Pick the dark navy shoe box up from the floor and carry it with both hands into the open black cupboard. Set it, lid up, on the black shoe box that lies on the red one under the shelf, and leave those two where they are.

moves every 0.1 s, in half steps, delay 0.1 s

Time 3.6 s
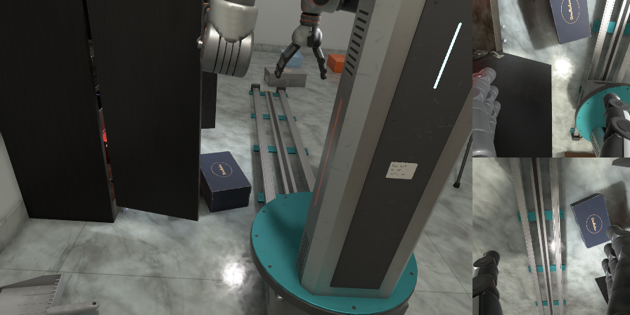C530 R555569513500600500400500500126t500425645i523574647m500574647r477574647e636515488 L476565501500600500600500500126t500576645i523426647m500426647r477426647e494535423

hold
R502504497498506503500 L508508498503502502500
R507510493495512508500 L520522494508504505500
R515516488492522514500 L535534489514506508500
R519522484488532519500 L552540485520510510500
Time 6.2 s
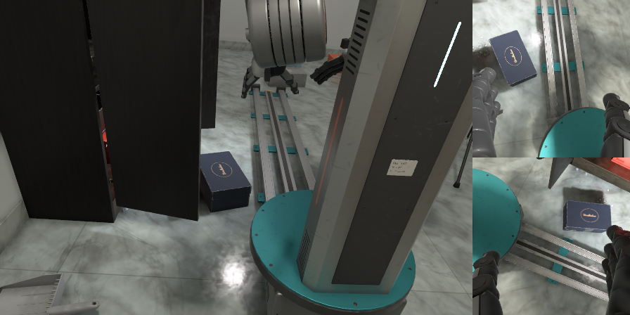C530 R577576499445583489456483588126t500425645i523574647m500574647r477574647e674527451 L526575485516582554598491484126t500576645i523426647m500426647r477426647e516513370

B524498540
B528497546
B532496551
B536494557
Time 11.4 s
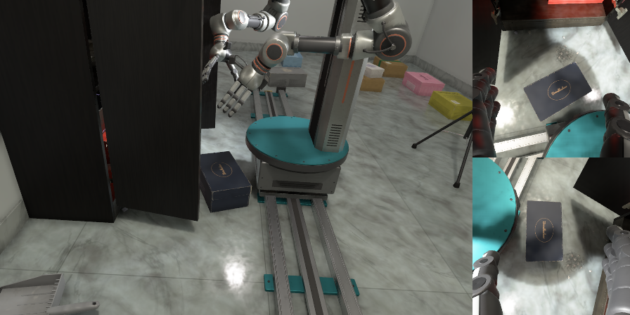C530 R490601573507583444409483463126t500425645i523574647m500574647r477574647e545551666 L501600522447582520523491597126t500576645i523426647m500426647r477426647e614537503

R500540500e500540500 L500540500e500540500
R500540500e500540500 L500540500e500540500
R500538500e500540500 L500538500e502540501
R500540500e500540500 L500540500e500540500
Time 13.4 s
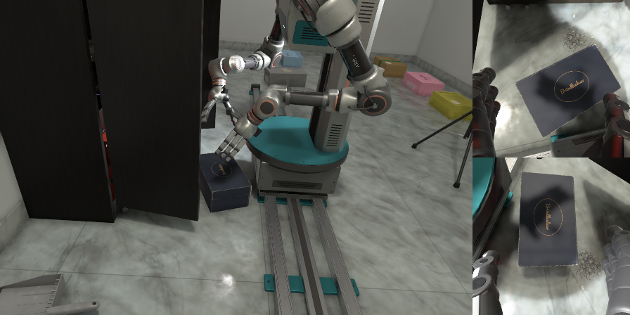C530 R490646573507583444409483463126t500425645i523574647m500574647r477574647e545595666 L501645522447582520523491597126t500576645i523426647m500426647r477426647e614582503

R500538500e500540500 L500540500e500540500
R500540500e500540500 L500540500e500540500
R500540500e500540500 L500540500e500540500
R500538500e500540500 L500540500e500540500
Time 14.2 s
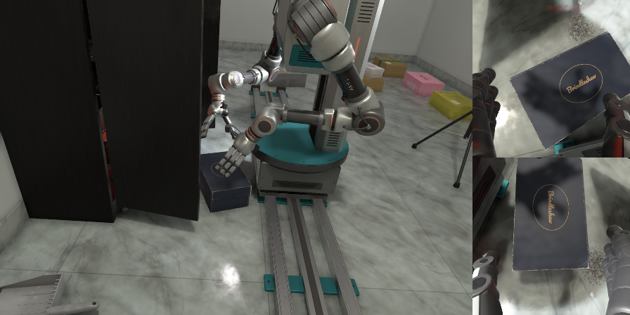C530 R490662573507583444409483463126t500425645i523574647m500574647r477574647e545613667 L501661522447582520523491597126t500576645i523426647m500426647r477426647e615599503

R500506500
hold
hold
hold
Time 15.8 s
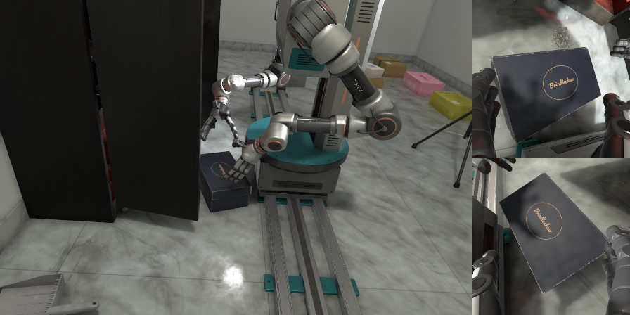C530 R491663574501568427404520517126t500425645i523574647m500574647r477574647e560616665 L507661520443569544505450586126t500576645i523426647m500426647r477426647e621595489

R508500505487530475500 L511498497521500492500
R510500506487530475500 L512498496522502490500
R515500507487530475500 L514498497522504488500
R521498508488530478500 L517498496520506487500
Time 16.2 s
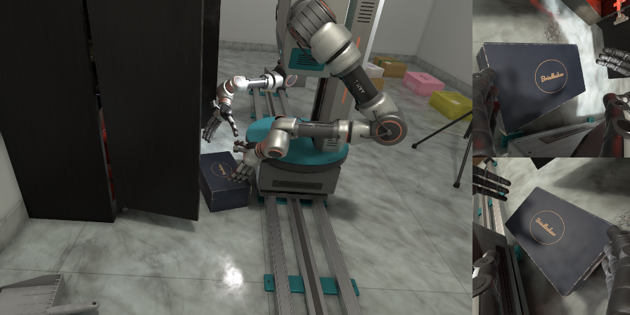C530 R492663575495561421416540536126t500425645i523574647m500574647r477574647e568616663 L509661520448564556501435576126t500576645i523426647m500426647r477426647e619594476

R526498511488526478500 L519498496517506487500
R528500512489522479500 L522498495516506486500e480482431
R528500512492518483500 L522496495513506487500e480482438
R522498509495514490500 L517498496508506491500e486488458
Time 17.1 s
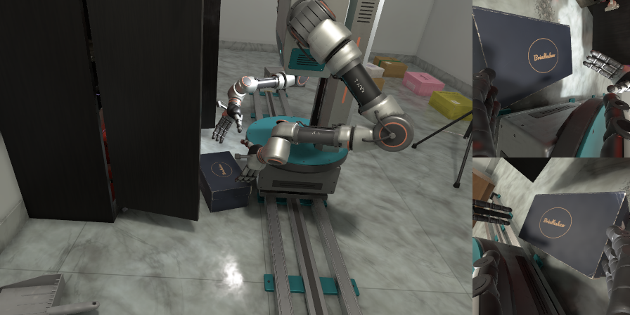C530 R500662579487555417436559549126t500425645i523574647m500574647r477574647e584613663 L516660519460560569496424565126t500576645i523426647m500426647r477426647e614589456

R505540496497500493500 L505544496
R501562498 L502566497
R500580500501500498500 L501580498
R501588498 L500586500
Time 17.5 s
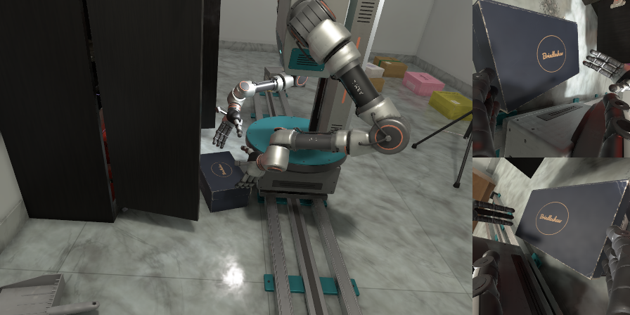C530 R501670578489554416438562548126t500425645i523574647m500574647r477574647e582614662 L516669519460560569497424565126t500576645i523426647m500426647r477426647e610591455

R501584498 L501584503
R502572497 L500572504
R503556492 L497556508
R505538484 L495538516
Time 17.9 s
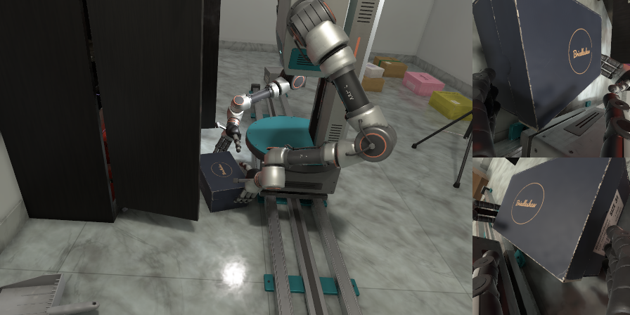C530 R501689578489554416438562548126t500425645i523574647m500574647r477574647e577617657 L516687519460560569497424564126t500576645i523426647m500426647r477426647e602598455

R509522475 L491522522
R509510470 L490510527
R511504471 L489504529
R512500470 L490500531501500498500
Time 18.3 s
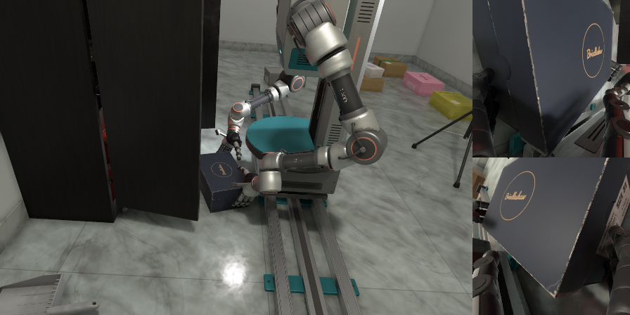C530 R502694573489555417438561549126t500425645i523576646m500576646r477576646e576619653 L515692523460561569497424565126t500576645i523424646m500424646r477424646e600602460

R513500468i500495502m500495502r500495502 L490498531i500505502m500505502r500505502
R511500471i500492504m500492504r500492504 Li500508503m500508503r500508503
Ri500489505m500489505r500489505 L493500522i500511505m500511505r500511505
Ri500486506m500486506r500486506 Li500513506m500513506r500513506
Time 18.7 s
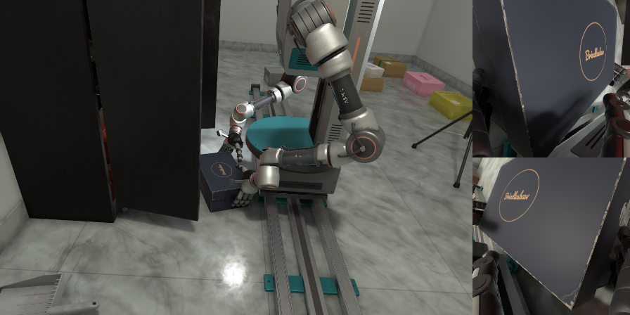C530 R503694571486557419438559552126t500424645i523583643m500583643r477583642e579619650 L514693526461564567495426567126t500576645i523418643m500418643r477418643e601604466

Ri500484507m500484507r500484507 Li500515506m500515506r500514506
Ri500482507m500482507r500482507 Li500516507m500516507r500516507
R504496482i500481507m500481507r500481507 L492494521i500517507m500517507r500517507
R501492484i500480507m500480507r500480507 L487490525510502504500i500518507m500518507r500517507
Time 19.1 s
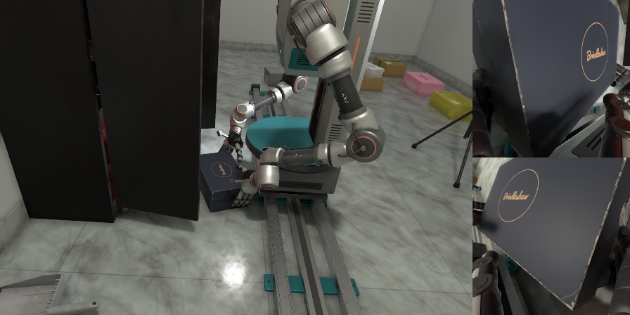C530 R503695571486557419438559553126t500424645i523581643m500581643r477582643e579619650 L514693526461564566495427568126t500576645i523419644m500420644r477420644e602604466

R493484484i500480507m500479507r500479507 L478482528508502503500i500519507m500519507r500518507
R487474487i500479507m500479507r500479507e482504498 L469474530i500520507m500520507r500520507
R480468490i500479507m500478507r500478507 L465466533507502511500i500522507m500521507r500521507
R473462490i500478507m500478507r500478507 L466460535506504520500i500523508m500522508r500522507
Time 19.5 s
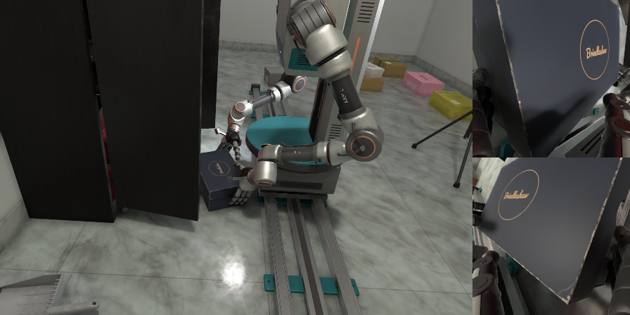C530 R500692572486558419439559553126t500424645i523578645m500579644r477578644e578619651 L511690527462566565494428569126t500576645i523420644m500420644r477420644e602605469

R466456493i500478507m500478508r500478508 L466452540507504530500i500523508m500523508r500522507
R461448495i500478507m500477508r500477508 L465448542507506538500i500524508m500523507r500522507
R457444497i500478507 L459446543508508540500i500524507m500523507r500522506
R454442498i500478507m500477507r500477507 L454444544507508542500i500524507m500523506
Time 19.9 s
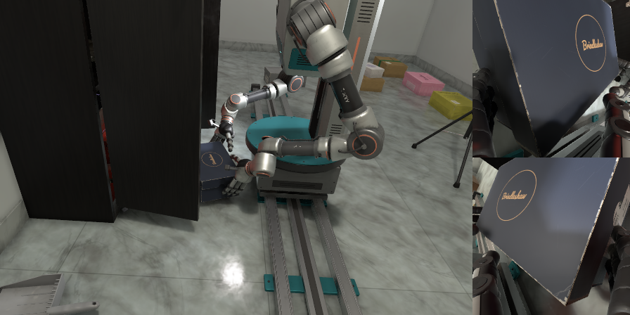C530 R491683576486558420439559553126t500424645i523576646m500577646r477577646e573619654 L505682530452561563507431572126t500576645i523422645m500423646r477424646e605605472

R454438498489496498500r500477507 L446442549501508540500i500524507m500523506r500521506
R455436496489502498500i500478506m500478506 L438442551494508536500i500523506
R457436494488506497500m500478506 L429442550492510535500i500523506
R459436493488508497500m500478506r500477506 L424444547491512537500
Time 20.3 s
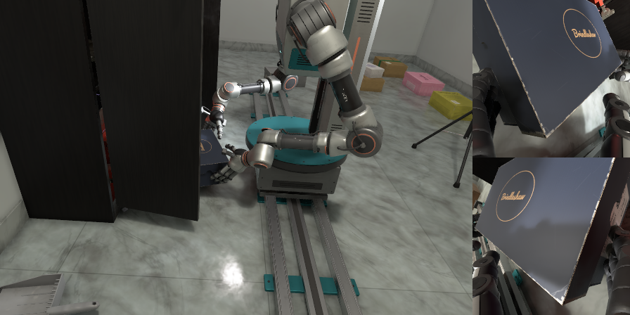C530 R479670581482558421441558556126t500424645i523574647m500575647r477575646e568619657 L495671535440553560525441577126t500576645i523426646m500426647r477427647e605606479

R460434492488512497500 L419444546489514536500r500517506
R460434489489514498500 L415444546491514534500
R455432489489514498500 L411444544494514536500
R452430487489514498500 L411446544496516537500m500520506
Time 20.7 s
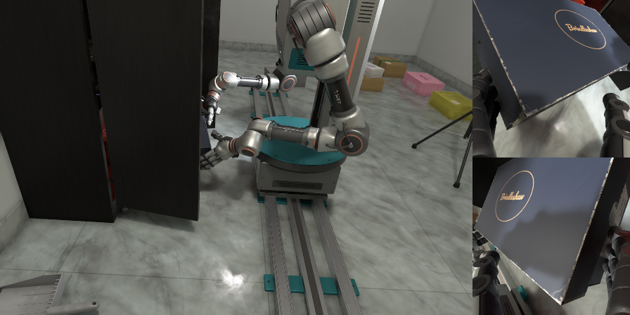C530 R468656585471558424449558564126t500424645i523574647m500574647r477574647e566619656 L478660539431547556540461583126t500576645i523426646m500426646r477427647e599612489

R451430488488514500500 L411446544498518537500r500518505
R446430488487512502500i500480506 L413444542501518536500
R446434488490508505500m500479505 L417442543502518532500i500523506
R445438489493506512500 L420442545503516525500
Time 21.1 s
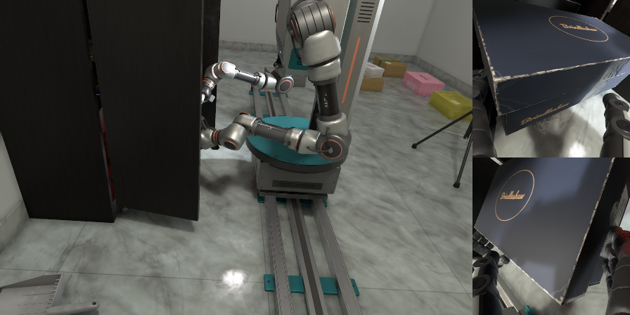C530 R456642589459558430460558571126t500424645i523574647m500574647r477574647e561621652 L459649543424532557553478582126t500576645i523425646m500425646r477426647e584618488

R444444488495504523500 L425440545505514515500i500524506m500522506
R444450488500504531500 L430438548
R445456487503504533500 L435440547503512502500
R444460484506506532500 L441446546
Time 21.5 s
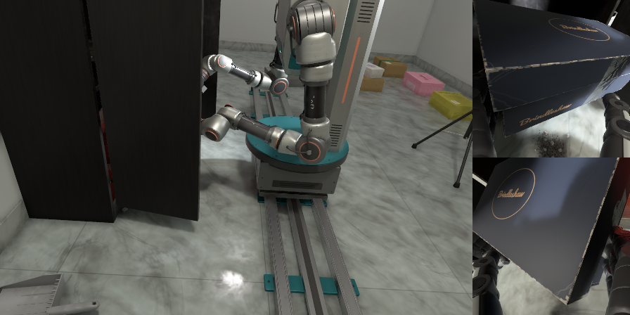C530 R443631592445555437460548578126t500424645i523574647m500574646r477574647e555622647 L442637548423524559557485581126t500575645i523425646m500425646r477425646e569622490

R445464482506508532500i500479505 L444450545
R445466482505508534500 L444452545i500524507r500520506
R444470484505506534500r500479506 L446454544
R444472484502506534500m500478506 L449456544m500523506
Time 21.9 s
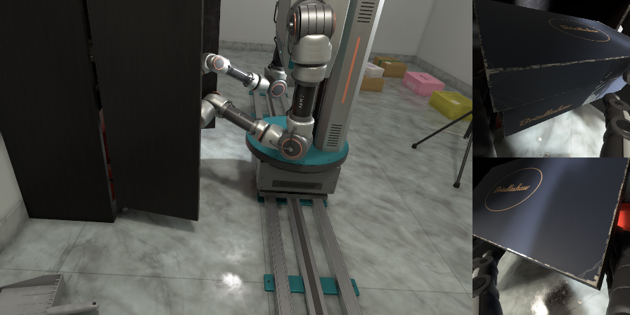C530 R431623594427547450460530587126t500424645i523575646m500574646r477574647e552623638 L429626553423524559558485580126t500576645i523425646m500425646r477425646e555624497

R448476484502504534500i500478506 L452462543i500525507
R453480485502504532500 L457468542
R461484483499502525500r500478506 L467474538r500521506
R471486479498498518500 L478480536
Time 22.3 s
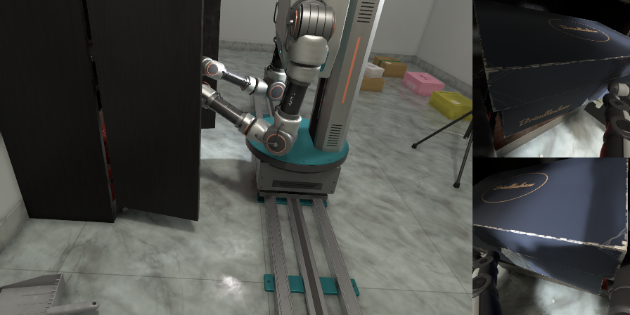C530 R419619597414532461464516592126t500424645i523575646m500574646r477574646e550624630 L418619556423524559557485581126t500576645i523425646m500425646r477425646e543623502

R483490478500494512500 L490488531m500524507r500522506
Li500526507
Ri500477507 Lm500525507
Li500527507r500523506
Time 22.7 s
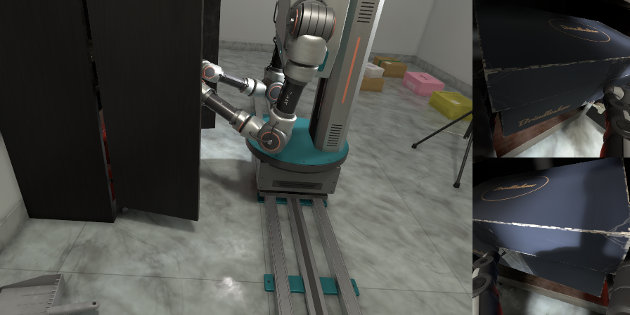C530 R416617597411526464466512593126t500424645i523575646m500574646r477574647e549623627 L414617557423524559557485581126t500576645i523425646m500425646r477425646e540623504

R494494475 L501496529
R478496475496492502500 L486496529i500527506
R459498475m500477507 L468496529m500526506r500523506
R438498475498492499500 L444498529504512498500i500528506
R422500475498492496500 L427500530503512495500r500524506
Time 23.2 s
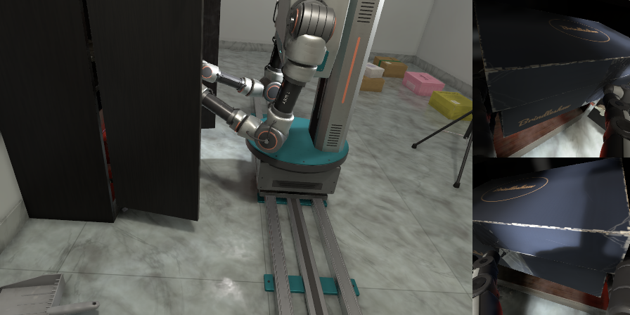C530 R411618597411526464466513593126t500424645i523575646m500574646r477574647e545623627 L410617557423524559557485581126t500576645i523425646m500425646r477425646e536622504

R414504475498492496500i500477506 L420504530503512492500e402470484
R413508474m500477506 L420508530m500526507
R414510472498490499500 L421512529r500524506
R416512472 L423512530i500527507
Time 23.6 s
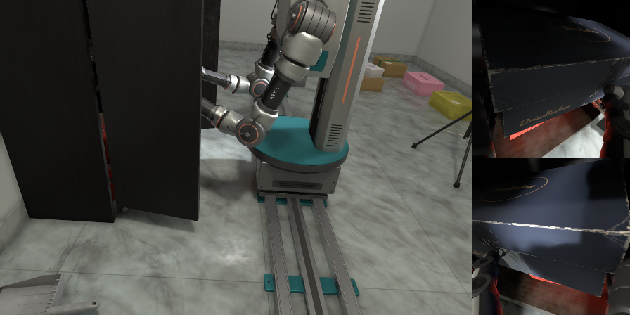C530 R394620598412529464467515593126t500424645i523574646m500574647r477574647e528619626 L392620557424527559557482580126t500576645i523426646m500426646r477425646e518617503

R420506474 L427504530503510499500
R425498472e424460509 L432496530
R430490473i500477507e429458508 L436492531r500524506
R437490473e434456504 L443492531
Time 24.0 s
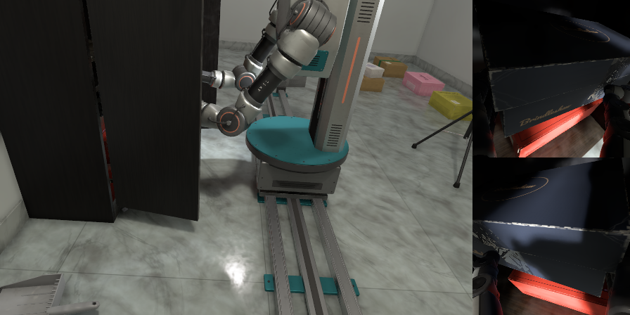C530 R376623598412530463466515593126t500424645i523574646m500574647r477574647e512612627 L375622557424528559556482581126t500576645i523426647m500426647r477426646e502608503

R451498472e448464503 L459498531m500526506
R469506471m500478505e464474506 L477504530
R483508471i500477506e478482505 L491508530
R492504471i500477506e485486505 L499506532r500523506
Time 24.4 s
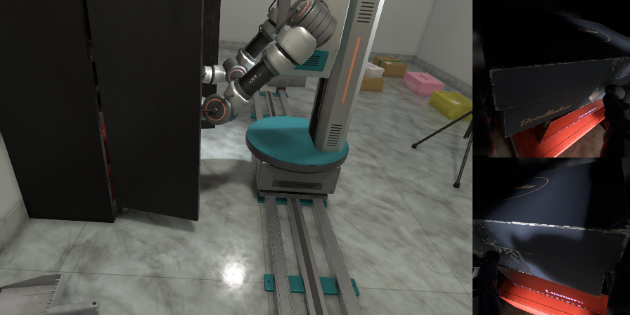C530 R366625598412530463466515593126t500424645i523574647m500573647r477573647e502605627 L364624557424528559556482581126t500576645i523427647m500427647r477426646e492600503

R497504470498492503500r500479505e490492505 L505504534
R497504470e491494506 L508502533m500524506
Rr500480505e491494506 Li500525506r500522506
Rm500480505 L509496531
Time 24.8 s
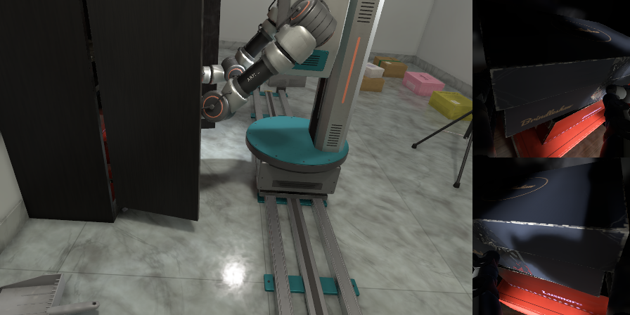C530 R365627598412530463466515593126t500424645i523573647m500573647r477573647e501605627 L363626557424528559556482581126t500576645i523427647m500427647r477427647e490599503

hold
Ri500479505r500481505 Li500524506m500523506r500521506
R499498471m500481505 L507496530
R499500483497492501500r500482505 L507500519
R499502494497494501500 L506502506i500523506m500522506r500520506
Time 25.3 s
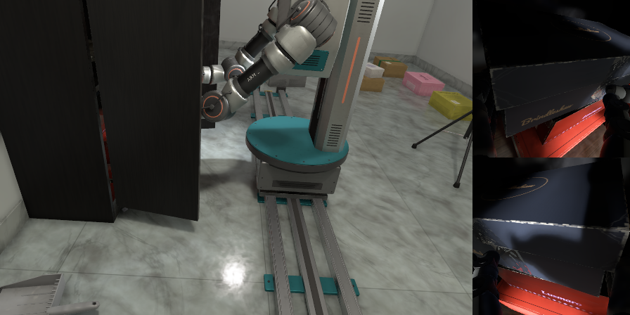C530 R365627598412530464466514593126t500424645i523573647m500572647r477572647e501605627 L363627557424528559556483581126t500576645i523428647m500428647r477428647e490599503

R500504504i500481505m500483505 L503502495
R501504510497496501500i500484504r500486504 L503502488i500518504m500517504r500515504
R504502509497500501500i500488503m500490503r500491503 L503500488i500513503m500512503r500510503
R511502505500502500500i500493502m500495502r500496502 L501500487i500507501m500506501r500505501
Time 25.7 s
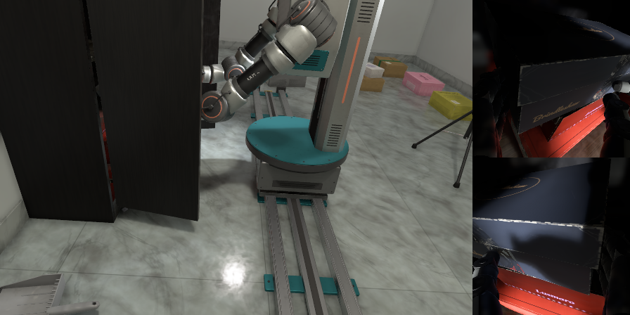C530 R365627602411529464467514593120t500424645i523562650m500562650r477562650e501605629 L363627553426527561559482579118t500576645i523440651m500440651r477439651e489598499

R525502501i500498500m500499500r500500501 L497500489i500502500m500501500r500500499
R540500499i500502499m500503499r500503499 L493498493i500497499m500496499r500496499
R562498499i500505499m500506498r500507498 L489498498i500493498m500489497r500486496
R581498499i500508498m500510497r500511496 L490500505i500486497m500486496r500486496
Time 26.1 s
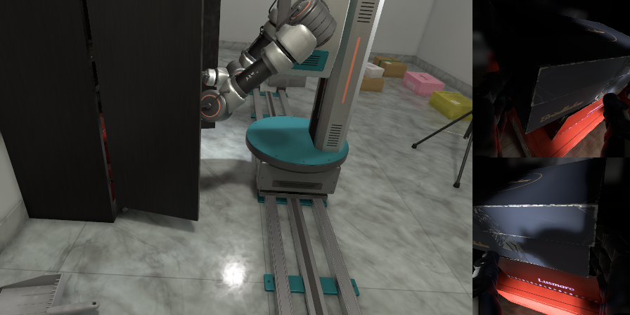C530 R372628602411530465467514594119t500424645i523561650m500562651r477562651e507609629 L362627551427527563560481578117t500576645i523442651m500441651r477440651e488596497

R589500497i500511497m500511497r500510496e586542506 L494500517i500486496m500488496r500489496
R589500494i500509497m500508497r500507497e585536503 L499500528m500492497
R589500494m500505498e584532501 L501500536
R589500494i500504499r500502499e585526499 L502500539500498500500r500498499
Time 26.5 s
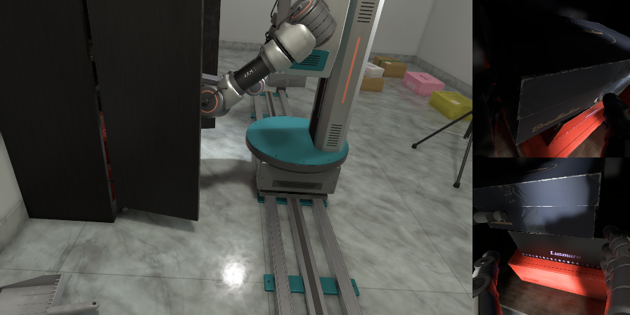C530 R392627601411530465467514594126t500425645i523571648m500572647r477572647e525618629 L361627555427527563560481578126t500575645i523427647m500427647r477427647e485594500

R582500497i500502499e580520500 L502500542i500500499
R574500499e572514502 L502500539500498500500i500501500
R557500500e553510505 L501500540500496500500r500502501
R535500501e535506505 L502500542
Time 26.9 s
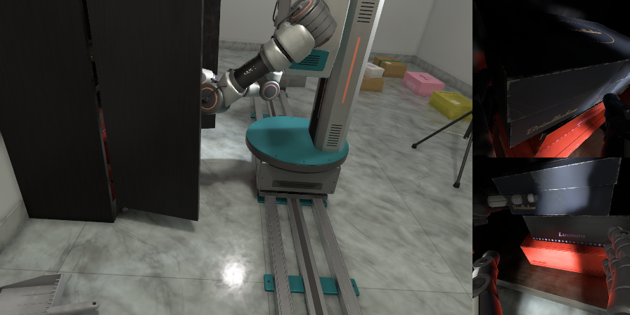C530 R409627600411530465467514594126t500424645i523574647m500574647r477574646e543622628 L361627563426527561559482579126t500576645i523425646m500425646r477424646e485593506

R516502501e515502502 L502500542500498500500i500502501m500502501
Re503500502 L502498539500498500500r500503501
L502500534503498499500i500503502m500503501
L503500525502498501500r500503501
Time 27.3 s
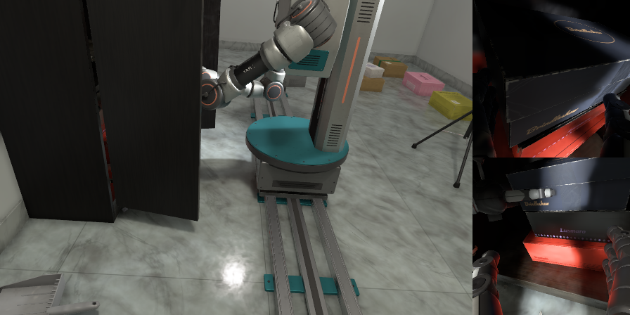C530 R412628600411529465467514594126t500424645i523574647m500574647r477574646e547623628 L361627571425527560557482580126t500576645i523425646m500425646r477425646e485592513

L504500500500498500500m500503501r500503501
L511500479i500503501
L535500467i500501500m500501501r500501501
L560500464500502500500m500499500r500499500
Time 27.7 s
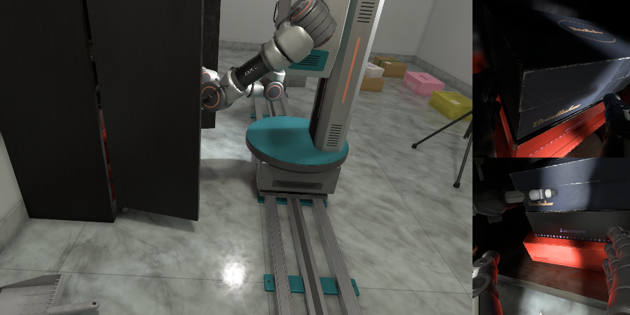C530 R412628600411529465467514593126t500424645i523574647m500574647r477574646e547623629 L363627571424527559556481581126t500576645i523427647m500427647r477427647e488594514

L578500462i500498499
L585500461502504501500
L587500462e583556453
L589500466502504501500
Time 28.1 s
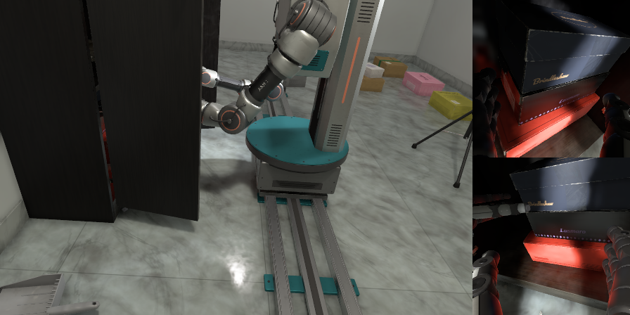C530 R412628600411529464467514593126t500424645i523574647m500574647r477574646e547623629 L381627562425527560557481580126t500576645i523426647m500426647r477426647e505609508

L590500469500504500500
L588500468500504500500
L583500469502504501500
L575500471502504501500
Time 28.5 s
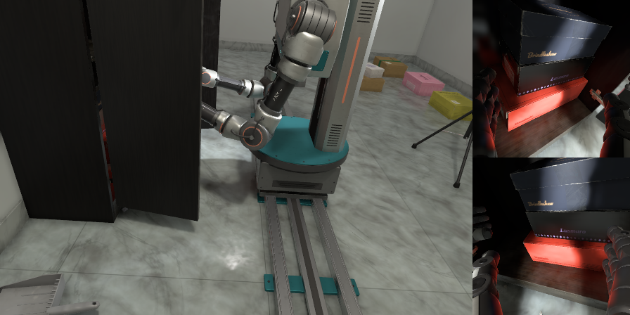C530 R412628600411529464467514593126t500424645i523574647m500574647r477574646e547623629 L400627555426528562559481579126t500576645i523426647m500426647r477426647e524619500

L556500483
L534500495
L516500501
L504502500500502500500
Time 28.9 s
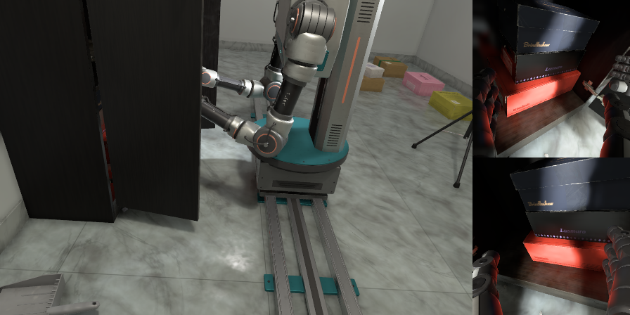C530 R412628600411529465467514593126t500424645i523574647m500574647r477574646e547623629 L411627552427527563560481578126t500576645i523426647m500426647r477426647e535622495

hold
hold
hold
hold
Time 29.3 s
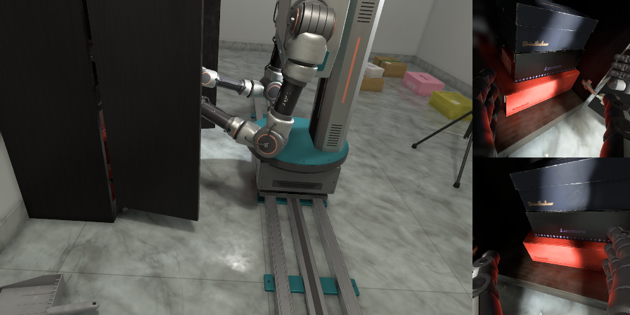C530 R412628600411529465467514593126t500424645i523574647m500574647r477574646e547623629 L411627552427527563560481577126t500576645i523426647m500426647r477426647e535622494

hold
hold
hold
hold
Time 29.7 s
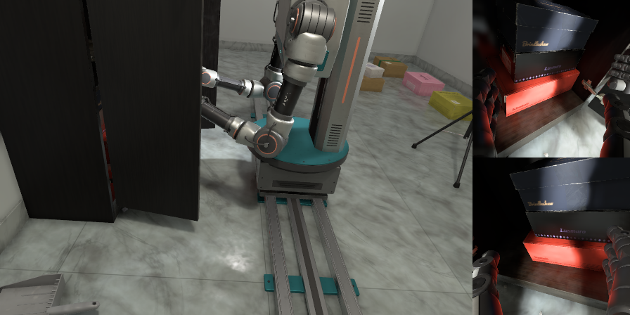C530 R412628600411529465467514593126t500424645i523574647m500574647r477574646e547623629 L411627552427527563560481577126t500576645i523426647m500426647r477426647e535622494

hold
